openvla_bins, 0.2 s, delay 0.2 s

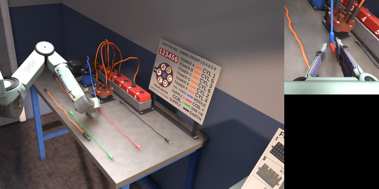R -261 53 1634, 8 2 100, 97 -24 -7, 24. Base. Camera 909, 7 -87 -50

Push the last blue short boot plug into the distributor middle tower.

127 124 131 129 132 132 50 128 128 128
